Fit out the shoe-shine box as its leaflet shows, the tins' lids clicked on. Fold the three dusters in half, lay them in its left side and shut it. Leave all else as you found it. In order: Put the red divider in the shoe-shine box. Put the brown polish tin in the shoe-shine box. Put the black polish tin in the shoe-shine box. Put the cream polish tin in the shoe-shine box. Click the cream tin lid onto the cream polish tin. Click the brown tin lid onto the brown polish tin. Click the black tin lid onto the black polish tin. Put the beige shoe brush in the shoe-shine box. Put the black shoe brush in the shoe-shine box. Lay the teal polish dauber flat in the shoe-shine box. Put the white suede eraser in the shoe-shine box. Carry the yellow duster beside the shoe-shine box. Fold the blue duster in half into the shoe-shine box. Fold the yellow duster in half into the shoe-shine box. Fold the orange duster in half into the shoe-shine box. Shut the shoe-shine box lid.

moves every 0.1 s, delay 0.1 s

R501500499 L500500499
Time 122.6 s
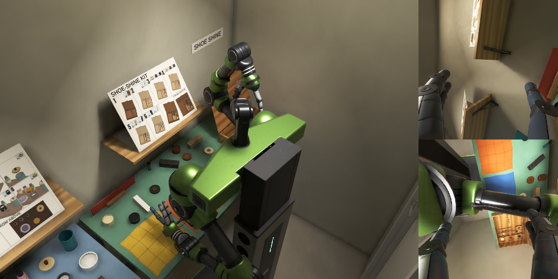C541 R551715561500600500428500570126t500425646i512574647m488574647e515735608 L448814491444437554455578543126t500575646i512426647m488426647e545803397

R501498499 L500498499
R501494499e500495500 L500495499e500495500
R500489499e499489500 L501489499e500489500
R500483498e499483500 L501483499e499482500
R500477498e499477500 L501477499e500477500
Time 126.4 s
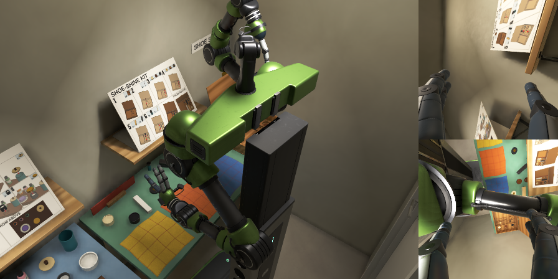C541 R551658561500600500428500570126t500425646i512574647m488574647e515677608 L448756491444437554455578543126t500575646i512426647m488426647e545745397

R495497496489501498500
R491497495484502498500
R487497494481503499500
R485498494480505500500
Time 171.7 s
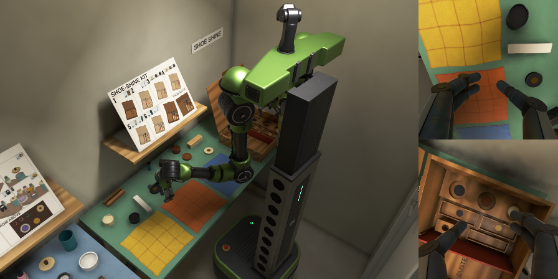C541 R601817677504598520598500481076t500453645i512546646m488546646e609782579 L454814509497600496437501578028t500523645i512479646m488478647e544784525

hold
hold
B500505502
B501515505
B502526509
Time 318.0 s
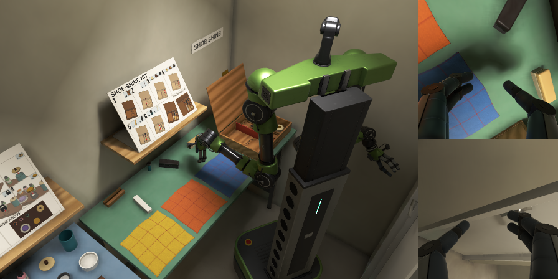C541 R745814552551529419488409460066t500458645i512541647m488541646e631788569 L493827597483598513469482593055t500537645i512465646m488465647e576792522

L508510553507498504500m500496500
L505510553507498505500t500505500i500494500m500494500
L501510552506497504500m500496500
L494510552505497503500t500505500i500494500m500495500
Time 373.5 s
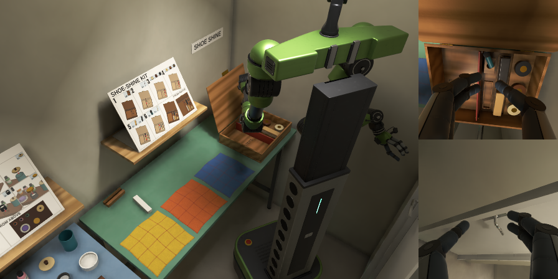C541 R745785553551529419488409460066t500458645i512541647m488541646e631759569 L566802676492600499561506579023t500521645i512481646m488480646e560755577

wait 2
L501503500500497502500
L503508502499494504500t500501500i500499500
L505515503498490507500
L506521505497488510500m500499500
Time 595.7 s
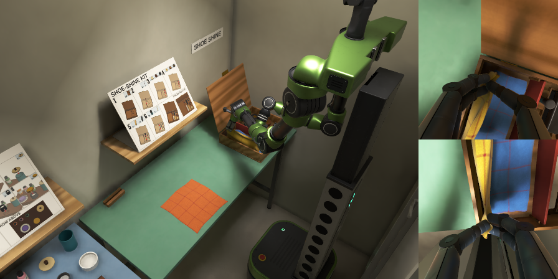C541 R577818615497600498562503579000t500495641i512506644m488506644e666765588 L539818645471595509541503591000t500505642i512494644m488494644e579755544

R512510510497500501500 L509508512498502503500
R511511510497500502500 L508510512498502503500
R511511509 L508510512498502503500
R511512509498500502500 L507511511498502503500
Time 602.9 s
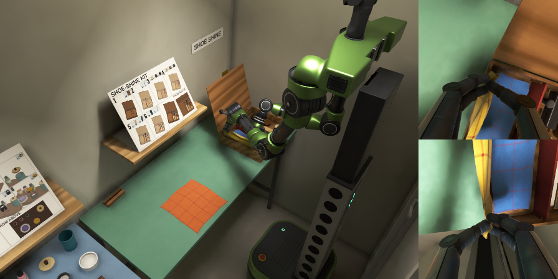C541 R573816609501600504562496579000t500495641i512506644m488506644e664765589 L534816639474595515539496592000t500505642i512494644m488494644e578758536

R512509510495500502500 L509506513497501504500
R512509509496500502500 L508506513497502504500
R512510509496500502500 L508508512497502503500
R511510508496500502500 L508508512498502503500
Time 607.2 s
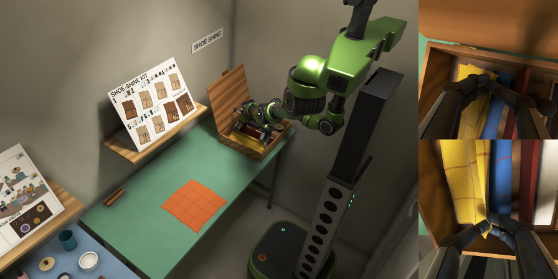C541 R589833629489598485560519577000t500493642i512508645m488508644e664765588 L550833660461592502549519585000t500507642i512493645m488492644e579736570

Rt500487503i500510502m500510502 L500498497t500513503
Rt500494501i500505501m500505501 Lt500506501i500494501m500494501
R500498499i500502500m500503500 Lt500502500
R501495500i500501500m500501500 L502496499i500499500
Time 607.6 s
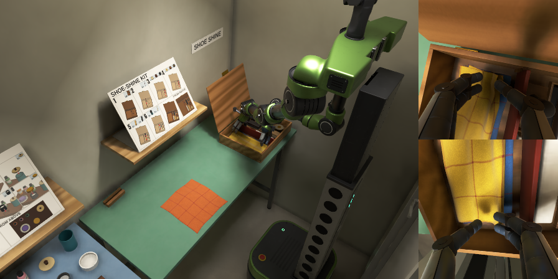C541 R589833628489598485560519577021t500480646i512518647m488518647e664765588 L550832660460592502549519585021t500520645i512482647m488482647e579737569

R502491501t500499500i500502500m500502500 L503491500t500501500i500498500m500498500
R503487503 L504486502
R505484504t500498500i500502500m500502500 L505483504t500502500i500498500m500498500
R505480503 L505480503
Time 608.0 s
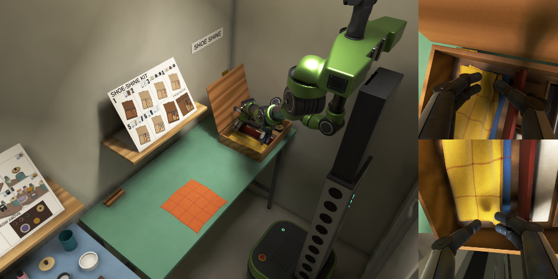C541 R590830629489598485560519577024t500479646i512520647m488520647e664765588 L551830661461592502549519585024t500521645i512480647m488480647e580739568

R505478500 L505478499
R502475495 L503475495
R501476493 L501475492
R500482493 L499481493
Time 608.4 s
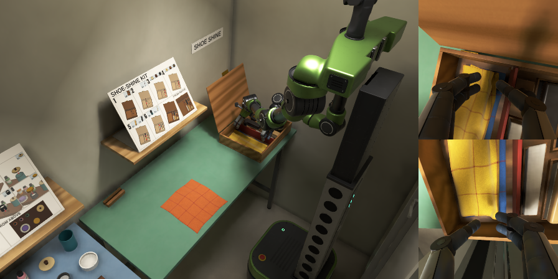C541 R591823629489598485561519577026t500478646i512521647m488521647e666765587 L552822661461592502549519585026t500522645i512479647m488479647e582743563

L499490495
hold
hold
hold
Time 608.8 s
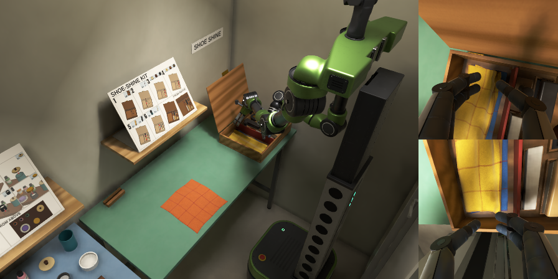C541 R591819628489598485560519577026t500478646i512521647m488521647e666765586 L552819660460592502549519585026t500522645i512479647m488479647e582744561

R500499499
hold
hold
hold
hold
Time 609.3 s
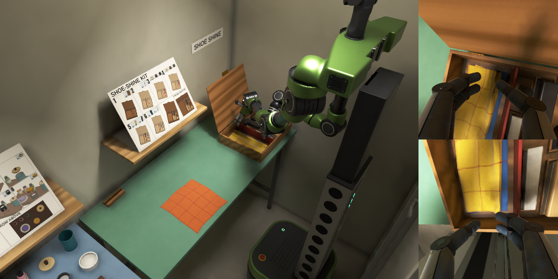C541 R591819628489598485560519577026t500478646i512521647m488521647e666765586 L552819660460592502549519585026t500522645i512479647m488479647e582744561

R499499498 L500499498
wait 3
L500499498
hold
hold
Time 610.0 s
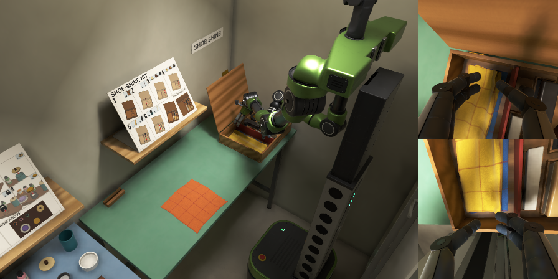C541 R591819628489598485560519577026t500478646i512521647m488521647e666765586 L552819660460592502549519585026t500522645i512479647m488479647e582745561

R498495494501500500500t500498500i500502500m500502500 L497494493501500498500t500502500i500498500m500498500
R494490489502500499500t500496500i500504500m500504500 L494490487501501496500t500504500i500496500m500496500
R489485480504500498500t500496500i500504500 L489486479502502494500
R485485473506500498500t500497500i500503500m500503500 L486485472501502492500t500503500i500496500m500496500
R483489468506500498500t500495500i500506500m500506500 L483488467501502491500t500505500i500495500m500495500
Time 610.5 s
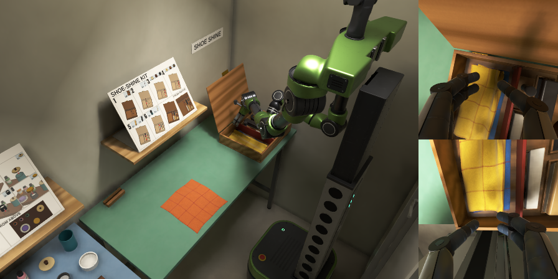C541 R588816625490599488561516578033t500474646i512524647m488524647e668765585 L550816656465594504551516585033t500526645i512476647m488476647e581749554

R482493466505500498500t500497500i500504500m500504500 L482493465500503490500t500504500
R482497466504500498500t500493500i500507500m500507500 L481497465500504491500t500507500i500493500m500493500
R482499466503500498500t500497500i500503500m500503500 L481499465499504491500t500503500i500497500m500496500
R482500466503500498500t500492500i500508500m500508500 L481500465499503492500t500508500i500492500m500492500
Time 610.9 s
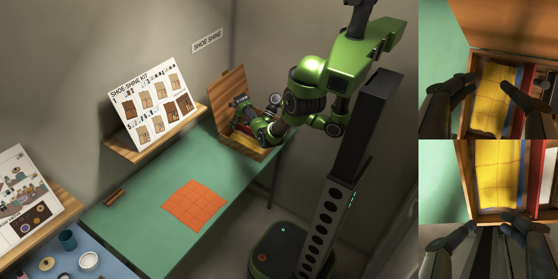C541 R582814614493600494561509579044t500469646i512530647m488530647e670764585 L544814644475597506555509583045t500531645i512470647m488470647e578754544

R482500465502500498500t500497500i500503500m500503500 L481500465499503493500t500504500i500496500m500497500
R481501465502500498500t500492500i500508500m500508500 L481501465499503494500t500508500i500492500m500493500
R481504466501500498500t500497500i500503500m500503500 L480503466499503494500t500503500i500497500m500496500
R481509468501500498500t500493500i500508500m500508500 L480508467499502494500t500507500i500493500m500493500
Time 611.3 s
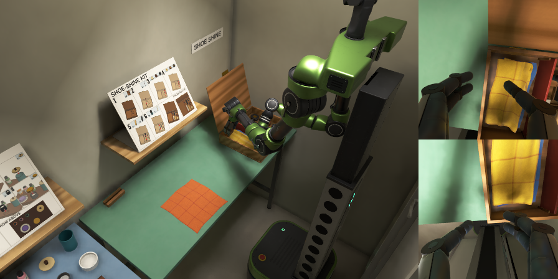C541 R576814602496600497561505579057t500462646i512536647m488536647e670765587 L538814632484599505559505581058t500538646i512463647m488464647e576757537

R482512470t500497500i500504500m500504500 L481513469499502495500t500503500i500496500m500496500
R483515472500500499500t500494500i500506500m500506500 L483516472499501496500t500506500i500494500m500494500
R486515475 L485516476499501497500
R488513480500500500500t500495500i500504500m500504500 L488513481t500504500i500496500m500496500
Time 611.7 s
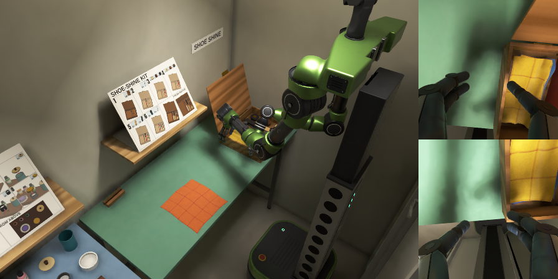C541 R570819592498600498561503579068t500457646i512542647m488542647e666765589 L531819622490599505561502579069t500544646i512458647m488458647e574758533

R492510486 L491510485499501499500
R496506492 L495506491
R499502496500500500500
hold
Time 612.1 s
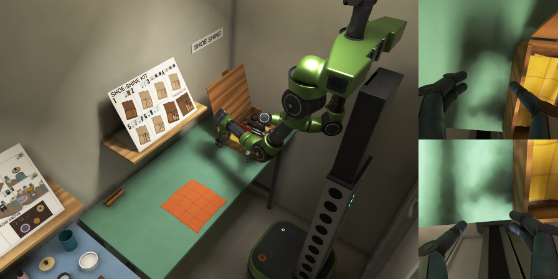C541 R567822588499600498561502579074t500453646i512545647m488545647e664765589 L528822618491600504561502579074t500546646i512455647m488455647e573758532

hold
L501499499
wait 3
R501500500
L501499500
hold
hold
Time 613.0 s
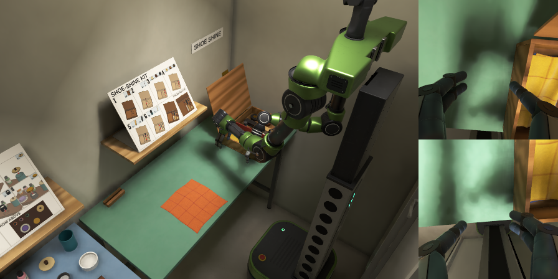C541 R567822588499600498561502579075t500453646i512545647m488545647e664765589 L528822618491600504561502579074t500546646i512455647m488455647e573758532

hold
hold
B500505500
B500513500
B500523500
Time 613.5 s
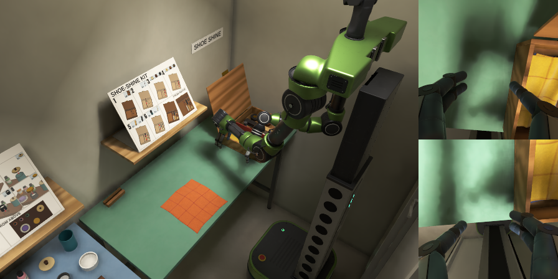C541 R566822587499600498561503579075t500453646i512545647m488545647e663765588 L527822617491600504561503579074t500546646i512455647m488455647e572758530

B499532500
B499541499
B499549499
B500555499
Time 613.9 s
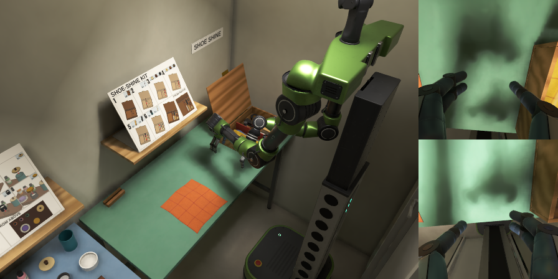C541 R556822574499600498562502579075t500453646i512545647m488545647e653765575 L518822604491600504562502579074t500546646i512455647m488455647e562758518

B499560500
B499564499
B499568499
B499570499
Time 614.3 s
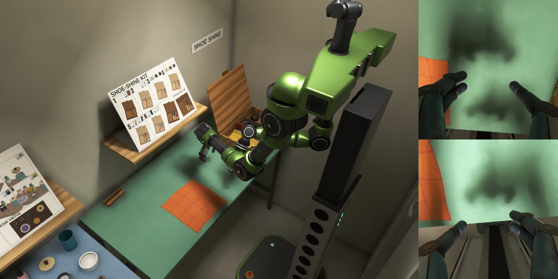C541 R540822554499600498562502579075t500453646i512545647m488545647e637765555 L502822584491600504562502579074t500546646i512455647m488455647e546758498

B499570500
B499569500
B499567499
B499563499
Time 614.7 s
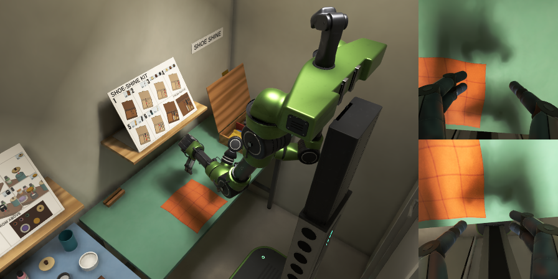C541 R523822531499600498562502579075t500453646i512545647m488545647e620765532 L484822561491600504562502579074t500546646i512455647m488455647e528758475

B499557499
B499551500
B499544500
B500536500
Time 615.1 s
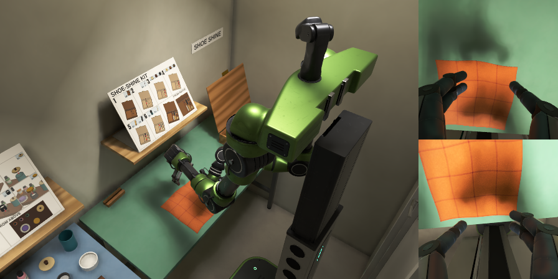C541 R509822514499600498562502579075t500453646i512545647m488545647e607765515 L470822544492600504562502579074t500546646i512455647m488455647e515758458

B500527499
B500517499
B500508500
hold
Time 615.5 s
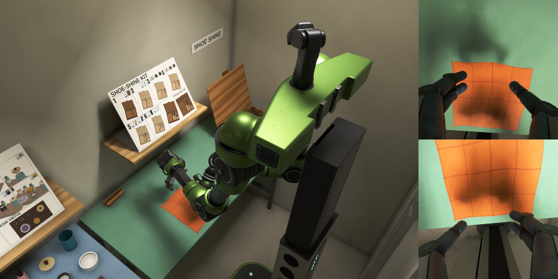C541 R504822507499600498562502578075t500453646i512545647m488545647e602765509 L465822538492600504562502578074t500546646i512455647m488455647e510758452

hold
hold
hold
hold
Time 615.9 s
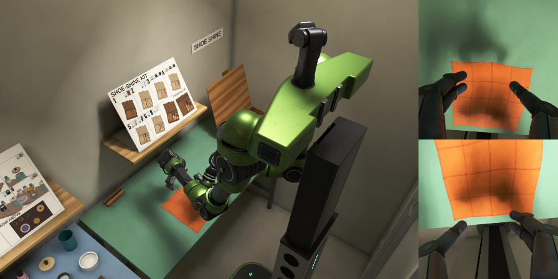C541 R505822508499600498562502578075t500453646i512545647m488545647e602765509 L466822539491600504562502578074t500546646i512455647m488455647e510758452

R500504498 L500504498500500499500
R501509499501500499500 L501509499499500498500
R503516500502500499500 L501516501498499498500
R503520500503499499500 L501520501498499497500
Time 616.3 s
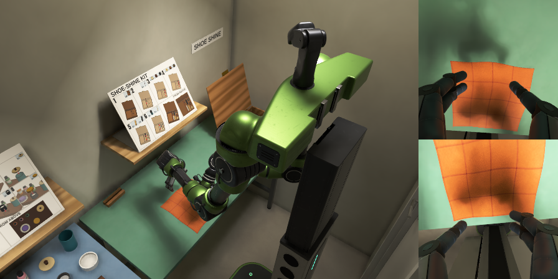C541 R505825508500600499562501578075t500453646i512545647m488545647e601765509 L466825538493600503562502579074t500546646i512455647m488455647e509758453

R503524500502499499500 L501523501498499497500
R502525499502499499500 L500524500498500497500
R502525499 L501525500498500497500
R502524499 L500524500498500498500
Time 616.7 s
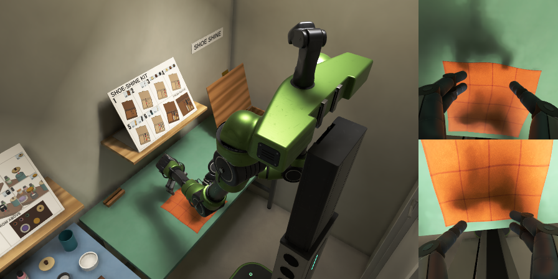C541 R505833508501600501561498579075t500453646i512545647m488545647e600765509 L466833539497600500562502579074t500546646i512455647m488455647e506756457

R501523499 L501523499
R501521500 L500520500499500499500
R501517500 L501517499
R501512500 L501512499
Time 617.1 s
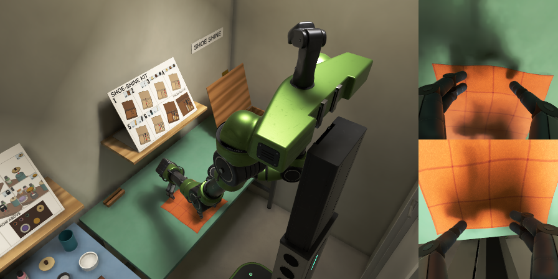C541 R505841508501600502561498579075t500453646i512545647m488545647e599765509 L466841539499600498561502579074t500546646i512455647m488455647e503753460

R501507499 L501507499
R501503499
hold
hold
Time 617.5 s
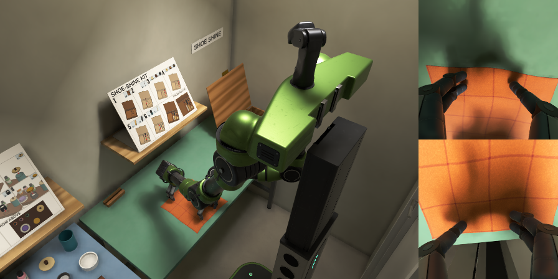C541 R505843508501600502561498579075t500453646i512545647m488545647e599765509 L466843539499600499561502579074t500546646i512455647m488455647e503753461

hold
hold
L500499500
hold
hold
L501499500
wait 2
R501501500 L501501500
R501503500 L502502500
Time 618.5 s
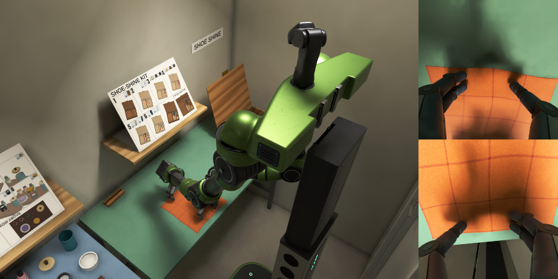C541 R505843508501600502561498579075t500453646i512545647m488545647e599765509 L466843539499600499561502579074t500546646i512455647m488455647e503752461

R501504500 L502503500
R501503500 L502503499
L501502499
hold
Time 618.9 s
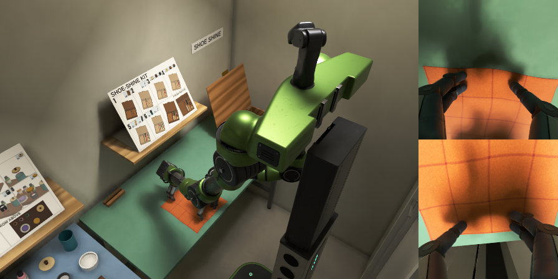C541 R506844508501600501561498579075t500453646i512545647m488545647e599765509 L466844539499600499561502579074t500546646i512455647m488455647e503752462

hold
hold
Rt500508500i500492500m500492500 Lt500492500i500508500m500508500
Rt500512500i500488500m500489500 Lt500488500i500512500m500512500
Ri500488500m500489500 Lt500488500
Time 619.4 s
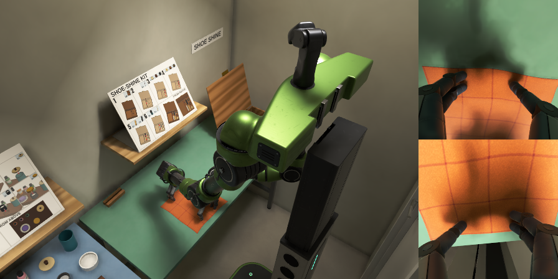C541 R506844508501600501561499579070t500455646i512541647m488542647e599765509 L466844539499600499561502579069t500544646i512458647m488458647e502752462

Rt500510500i500495500m500495500 Lt500495499i500503499m500503499
Rt500505500i500496500m500495500 Lt500484497i500512498m500512498
Rt500505500m500495500 Lt500474493i500520496m500519496
R501501499501500499500t500510498i500492498m500492498 Lt500472492i500522495m500521495
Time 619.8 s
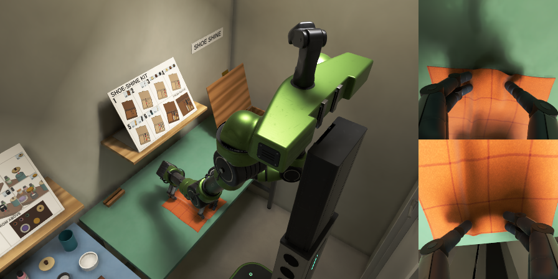C541 R505844508501600501561499579054t500463646i512533647m488536647e599765509 L466844539499600499561502579045t500531644i512468646m488470646e502752462

Rt500520495i500484496m500484496 Lt500482495i500517496m500516496
Rt500524493i500481495m500482495 Lt500495501i500507500m500507500
R501500500t500515496i500488498m500488498 Lt500503504i500501502m500501502
Rt500504500i500495500m500495500 Lt500505505i500498503m500499503
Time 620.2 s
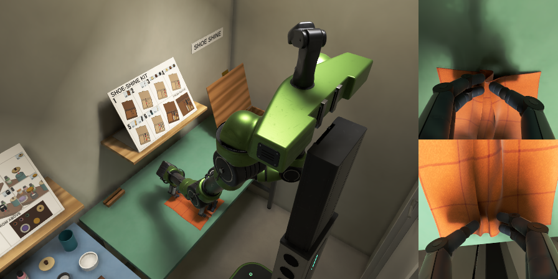C541 R506844508502600502561497579017t500484641i512517643m488520643e598765509 L466844539499600499561502579006t500510640i512487643m488487643e502752462

Rt500497503i500499502m500499502 Lt500505503m500499502
Rt500496503i500501502m500501502 Lm500499501
Lt500502501i500499501m500499501
Rt500498502i500501501m500501501 Lt500502501i500498501
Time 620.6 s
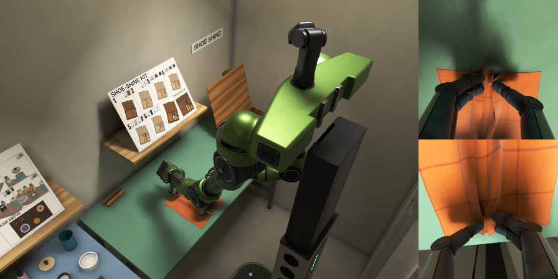C541 R506844508502600502561497579018t500482644i512516645m488518646e598765509 L466844539499600499561502579013t500516644i512486645m488486645e503752462

Rt500498502m500501501 Lt500502501m500498501
Rt500498501i500501501 Lt500502501
Ri500500501 Li500497502
hold
Rt500502500i500498500m500498500 Lt500499500i500499501m500500501
Rt500510497i500492497m500492498 Lt500490496i500505498m500506498
Rt500519492i500485494m500485495 Lt500481492i500512495m500514495
Rt500522489i500481492m500481492 Lt500478489i500516493m500517492
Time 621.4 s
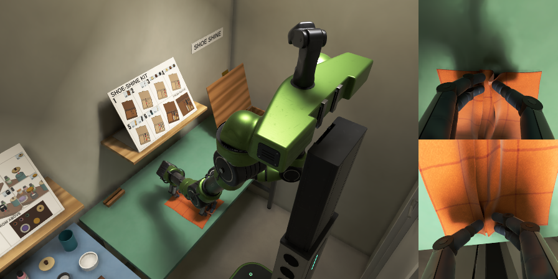C541 R506844508502600502561497579004t500490642i512509644m488512644e598765509 L466844539498600499561502579001t500508641i512490643m488491644e502752462

Rt500516492i500485494m500485494 Lt500484492i500514495m500514494
Ri500487495 Lm500512495
Rm500489496
Rt500513494i500487495 Li500512495m500512495
Lt500486493
Rt500514493m500489495 Li500512495m500512495
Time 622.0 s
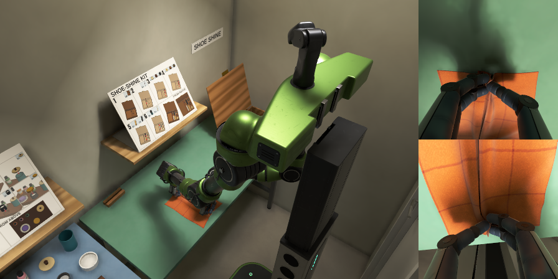C541 R506844508501600502561497579000t500494641i512506644m488507644e598765509 L466844539499600499561502579000t500505641i512494643m488495644e502752462

Rt500515493i500487494m500488495
Lt500485492i500513494m500513494
Ri500486494
R501497500t500515492m500487494 L501496499
R501493500i500485493 L501492499
R501485500t500516492 L501485498
R501478499499501501500m500487494 L502479498501499500500
R501474499499501502500 L502474497502499501500
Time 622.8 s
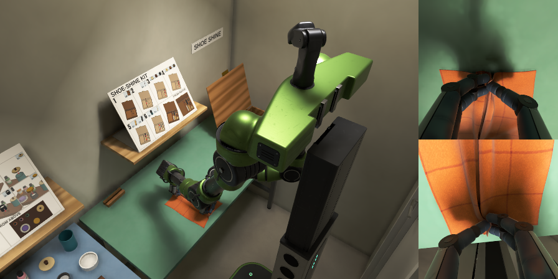C541 R506841509501600502561497579000t500494641i512505644m488507644e600765509 L466841539499600499561502579000t500505641i512494643m488495644e504754460

R502473498m500486494 L503472497503500501500
R502472498500500502500t500516491i500485492 L503472497504500502500
R502472498501500502500 L503472497504500503500
R503472498501500502500 L503472497503500503500
